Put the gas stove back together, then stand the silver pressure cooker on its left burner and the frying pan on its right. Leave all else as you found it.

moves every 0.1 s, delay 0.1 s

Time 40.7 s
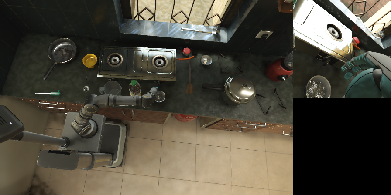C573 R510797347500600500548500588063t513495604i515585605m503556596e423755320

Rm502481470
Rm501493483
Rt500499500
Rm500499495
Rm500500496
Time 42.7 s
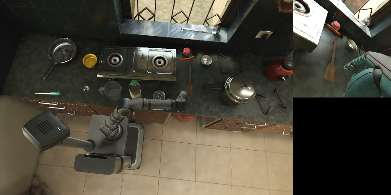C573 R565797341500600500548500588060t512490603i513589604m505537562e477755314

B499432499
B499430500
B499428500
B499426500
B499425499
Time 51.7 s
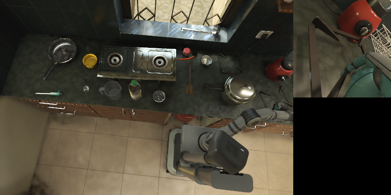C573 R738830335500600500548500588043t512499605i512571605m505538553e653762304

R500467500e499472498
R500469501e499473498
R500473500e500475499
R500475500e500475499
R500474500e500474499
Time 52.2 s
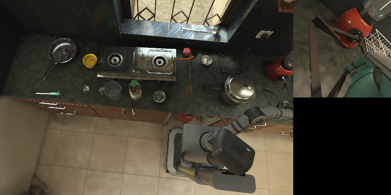C573 R738817335500600500548500588043t512499605i512571605m505538553e653750304

R500473500e500474499
R499475500e500475499
R499482500e501477500
R499490501e501486500
Re501494500
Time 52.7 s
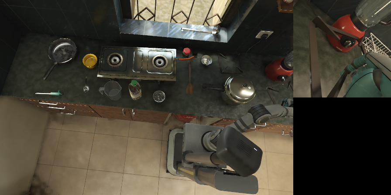C573 R738808335500600500548500588043t512499605i512571605m505538553e653740304

hold
hold
R500497500
hold
R499497501
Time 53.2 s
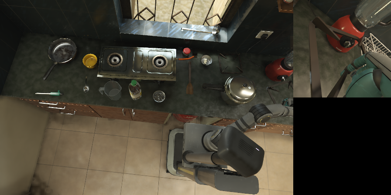C573 R738808335500600500548500588043t512499605i512571605m505538553e653740304

R495495504
R491492508
R486489512
R482486515
R476483520
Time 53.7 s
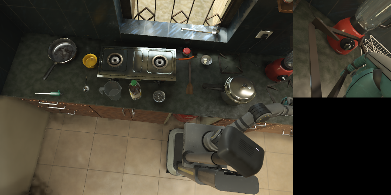C573 R735805338500600500548500588043t512499605i512571605m505538553e649737304

R469479525
R462474532
R457471536
R454469538
R453469539
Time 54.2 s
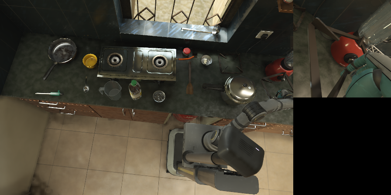C573 R719795351500600500548500588043t512499605i512571605m505538553e635729304

R453469539
R452471538501499500500
R450474537501496500500
R447479535501494500500
R444484534501491500500e479493492
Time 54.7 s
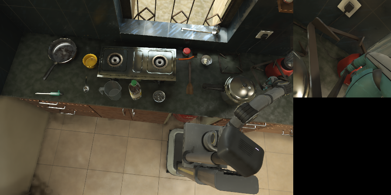C573 R697783368500600500546500589043t512499605i512571605m505538553e623723299

R442488532501489500500
R441493529501487499500
R440497527501485499500
R439501525501483500500
R438503524501482500500
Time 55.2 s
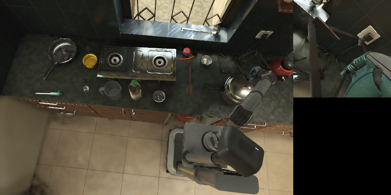C573 R670780381501600500528500596043t512499605i512571605m505538553e616721296

R438505523501482500500
R438504523501482500500
R438504523501481500500
R437505523501481500500
R437506522502482501500
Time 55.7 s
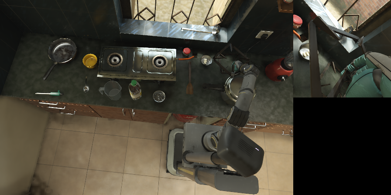C573 R642783392501600499500501600043t512499605i512571605m505538553e612721296

R437508520502483501500
R437510518502484501500
R437511517501484500500t502539495i504469494m500500499e484508514
R437513515501485500500
R437514514501486500500
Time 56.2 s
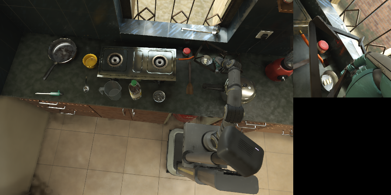C573 R613788400501600500473501596043t512499605i514571605m505538553e606725302

R438516512501487501500
R438517511501488501500
R438518510502488501500
R437518510502488501500
R438518509502488501500t505539496
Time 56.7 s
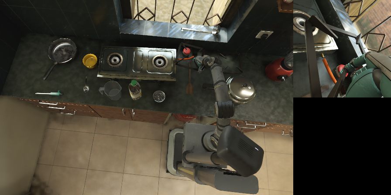C573 R584796406502600500455501589043t511499605i515571605m505538552e598730309

R438518509501488501500
R438518510501488501500
R440517510501489501500
R446515509501490501500t506540496e480529517
R455512507502492502500e482526514
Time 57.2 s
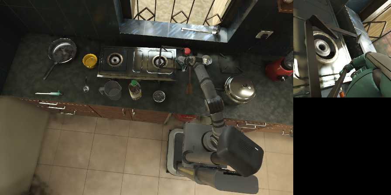C573 R556805410502600499439502579043t511499605i515571605m505538552e589742317

R465509505502493502500e486522512
R473506504502495502500e491518510
R485503503501497501500e497511508
Re500504504
hold
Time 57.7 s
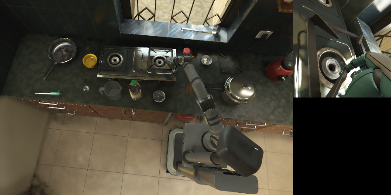C573 R542810412502600500432501574043t514499605i515570605m505538552e585750321

hold
R501498500501500502500
hold
R501497500501500502500
hold
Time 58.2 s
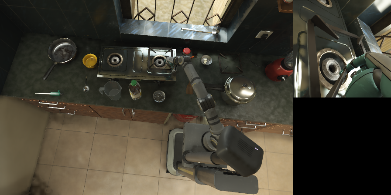C573 R542810412501600500432501574043t514499605i515570605m505538552e585750321

R500499500
R500504501500501500500
R499510501498502499500
R499515502497502498500
R500517502
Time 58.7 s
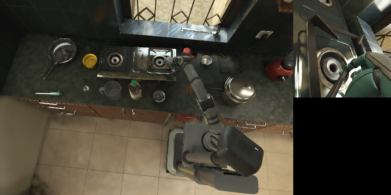C573 R542812412502600498433503575043t514499605i515570605m505538552e584753323

R501516501499501500500
R501513500
R500509500t504540496i500470495
R500507500
R501505501
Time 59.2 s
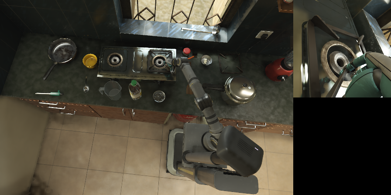C573 R542820413503600495434506575043t515499605i513571605m505538552e584756324

R501503500
hold
Rt499539496
hold
R501498500501500500500
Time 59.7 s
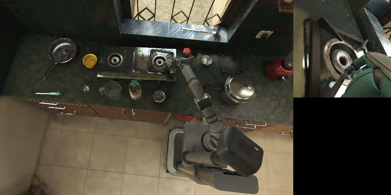C573 R542821413503600495434505575043t517499605i511571605m505538552e584756324

Rt498539495i505469494
hold
Rt497539495
R500497500501498501500
R500497500501496501500
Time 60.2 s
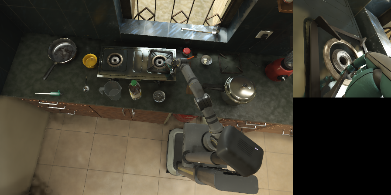C573 R542822413504600496434506575043t514499605i512570605m505538552e584756324

R500498500501494501500
R501498500501493501500
R501498500501494501500
R501498500501495501500
hold
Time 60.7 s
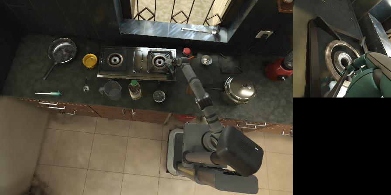C573 R542821413504600496428505569043t513499605i512570605m505538552e585758326

hold
hold
R500498499500501501500t499539496i504470495
R500499499
R500499499501501500500
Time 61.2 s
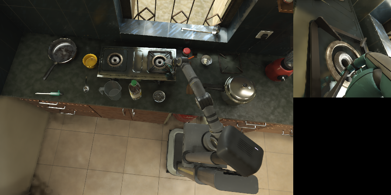C573 R541822413504600496428506569043t514499605i512570605m505538552e585758326

R500499499
hold
hold
R500499499500500500500t499530499i503477497
Rt499510501i501492500
Rt500499500i500501500
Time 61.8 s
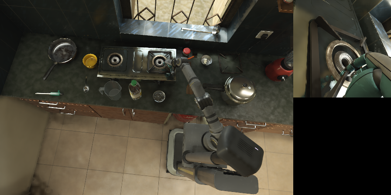C573 R541822413504600496429506570043t513498605i513570605m505538552e585758325

R501499499500499501500t500499500
Rt500499500i500501500
Rt500499500i500501500
Rt500495499i500506500m500500502
Rt500495499i501515499m500499505
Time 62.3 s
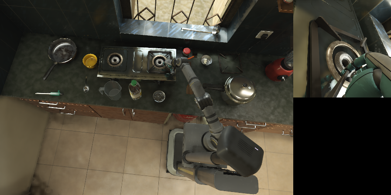C573 R541822413504600496429506570048t513495605i512574605m505538552e585758326

Ri501515498m500498506
Rt500498499i501507499m500499506
Rm500500505
Rt499500500
Rt500501501i500501500
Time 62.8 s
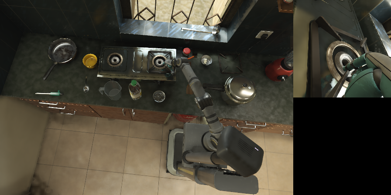C573 R541822412504600496428506570058t513490603i513586605m505536561e585758326

Rt500501501m500500501
Rm500500501
Rt500501500
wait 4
R502499500
hold
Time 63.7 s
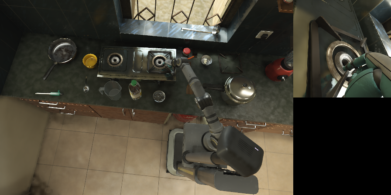C573 R541822412504600496428506570057t513492604i513587605m505536562e585758326

hold
hold
R501485500
R504471500500501500500
R519464501500507500500
R536468501500513500500
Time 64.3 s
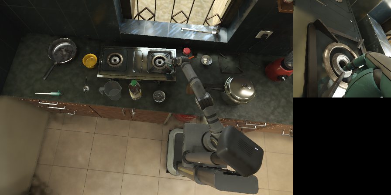C573 R542816413504600496429505570057t513492604i513587605m505536562e586754324

R551480502501518500500e507469484
R559491503501521500500
R563501504501523500500
R565506504501523499500
R565509503501523499500
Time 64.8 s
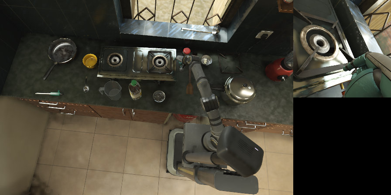C573 R566810414502600496453504588057t513492604i513587605m505536562e590742318

R565510503501523499500
R565511503501523500500
R565511504500523500500
R565510504500523500500e505503505
R565510504501523499500e504506507
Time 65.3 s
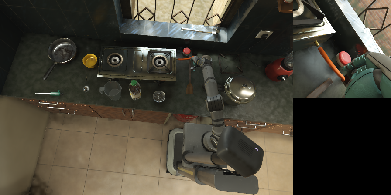C573 R595815416501600497488503599057t513492604i513587605m505536562e595740319

R564511503501523499500e504507508
R565511503501523499500e506510511
R565511503501523500500e507513513
R565511503501523500500
R564511503501523500500
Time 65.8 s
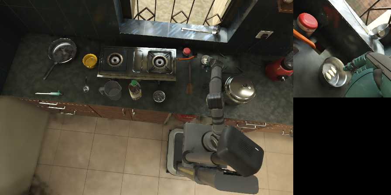C573 R624820417500600498524502597057t513492604i513587605m505536562e598745324

R564510504501523499500
R564510504501523499500
R562509503501522499500
R555508502501520500500
R547506502501517500500
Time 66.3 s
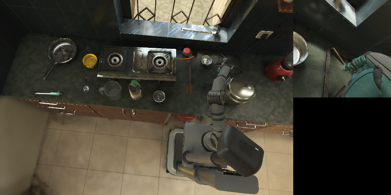C573 R653824419500600499556501583057t513492604i513587605m505536562e604756332

R537505502501513500500
R528504501501510499500
R517502500501506499500
R508501500
hold
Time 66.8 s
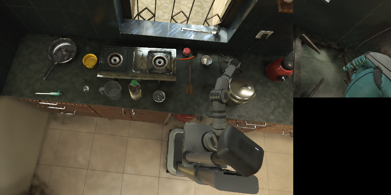C573 R666826420500600500570500572057t513492604i513587605m505536562e609762334

hold
hold
R499509502
R498520504t500498499i500502499
R497530505
R497533504t500498500
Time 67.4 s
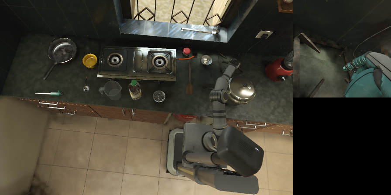C573 R666831421500600500570500572058t513491603i513588604m505536562e610765336

R498531503
R499527501
R500521501
R500515500
R501509499
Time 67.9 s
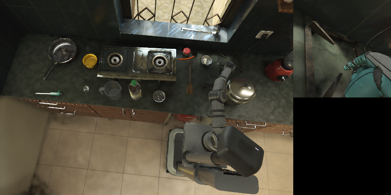C573 R665843422500600500570500572061t513490603i513589604m505536562e611772337

hold
hold
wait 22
R500500501t500506501i500493502
Rt500512501i500486502
Rt500515501i500484501
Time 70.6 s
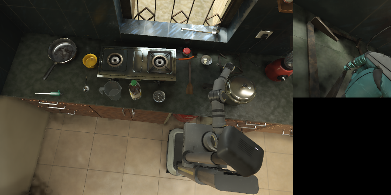C573 R665845422500600500570500572056t513493604i513586605m505536562e611772337

Rt500509501i500493501
Rt500509502i500494502m500500499
Rt501524501i501479500m500500497
Rt502538497i503464495
R500500500t502538497m500500497
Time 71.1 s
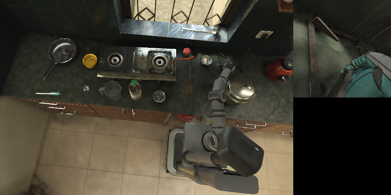C573 R665845422500600500570500572044t513499605i513575606m505536560e611772337

Rt502540495i502466494m500500497
hold
Ri501468494m500500497
hold
hold
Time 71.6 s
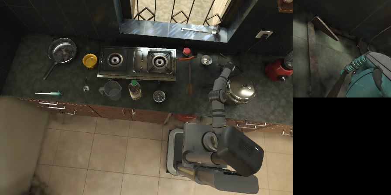C573 R665845422499600499570501572043t512499605i513572606m505537556e612773337

R500494500m500500498e495499500
R500488500e494495499
R500480500e494491499
R499474500t503541495m500501499
R492467499
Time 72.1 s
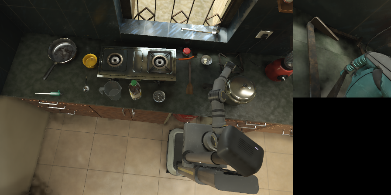C573 R665840422500600499570501572043t512499605i513572606m505537554e610770337

R482465498
R466467497501501499500
R453472495
R444476494
R442477493501501499500
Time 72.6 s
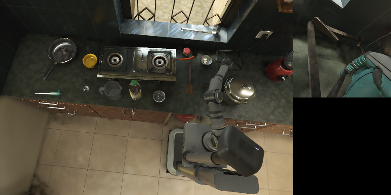C573 R649827420500600500570500571043t512499605i513572606m505538553e598761332

R441478493501502499500
R441478493e462495482
R441477494e465498482
R442477493500501499500
R442477493500502499500
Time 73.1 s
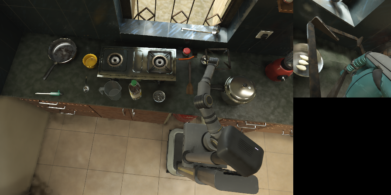C573 R622817417500600500572500570043t512499605i513572606m505538553e581758323

R442478493
R442478494t504540495m500500499
R443479494501501500500
R449480494501501500500
R457483495
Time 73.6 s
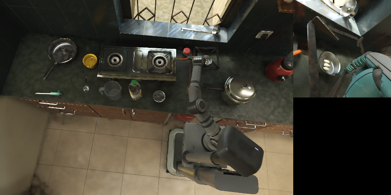C573 R596808414500600500573500568044t514499605i513572606m505538553e572757316

R466486496500501499500
R475489497
R485493498
hold
hold
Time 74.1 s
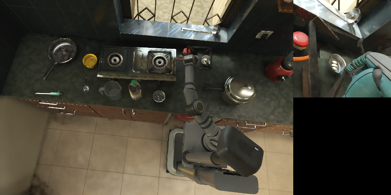C573 R585805413500600499574500567043t514499605i513572606m505537552e571758315

hold
hold
B500503500
R501498500502500499500 B499509500
B499517500
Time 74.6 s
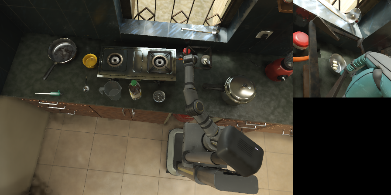C573 R584805413500600500574501567043t514499605i513572606m505537552e569758315

R499498499 B498524500
B498530500
B498536500
B497542500
Rt501541495 B496548500
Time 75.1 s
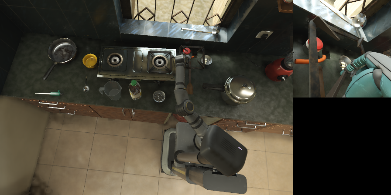C573 R567805414500600500574500567043t514499605i513572606m505537552e552758315

B496553500
B496557500
B496561500
B496565499
B495569499
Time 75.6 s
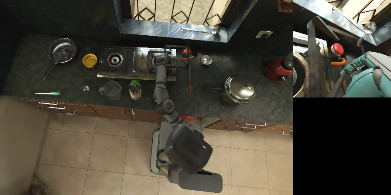C573 R535805415500600500574500567043t513499605i513572606m505537552e520758316

B495571500
B495572500
B495573500
B494574500
B494574500
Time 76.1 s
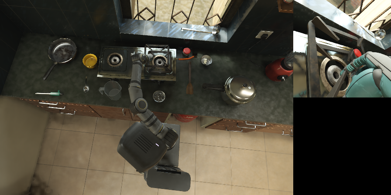C573 R496805416500600500574500567043t513499605i513572606m505537552e481758317

B495572500
B495571500
B495569500
B496566499
B496562499
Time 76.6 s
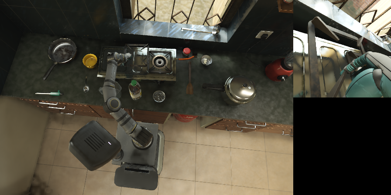C573 R459805417500600500574500567043t513499605i513572606m505537552e444758318

B496558500
B496553500
B496548500
B497543500
B498537500
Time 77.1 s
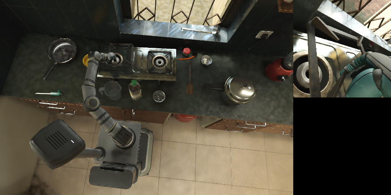C573 R431805418500600500574500567043t513499605i513572606m505537552e416758319

B498531500
Rt503540495 B498525500
B498518500
B499511500
hold
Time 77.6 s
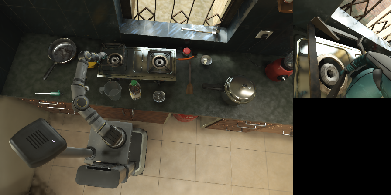C573 R419805418500600500574500567043t513499605i513572606m505537552e404758320

hold
hold
hold
R500499499
R503504499
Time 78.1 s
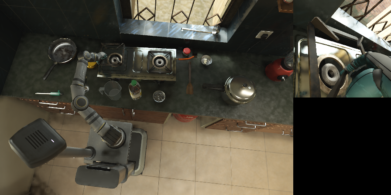C573 R419805418500600500574500567043t513499605i513572606m505537552e404758320

R505510499500500500500
R506517498499500501500
R508521498499500501500
R507522498499500501500
R506520499
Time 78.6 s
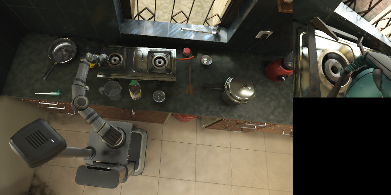C573 R421813417498600498574503567043t513499605i513572606m505537552e404760320

R504517499500500500500
R502514499
R501510499
R501507500
R501505500
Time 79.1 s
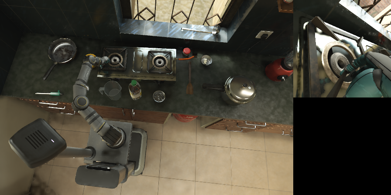C573 R422820417498600497574504567043t513499605i513572606m505537552e403762321

R501504500
Rt504540495
hold
hold
R501499500500500500500t502531498i501476497
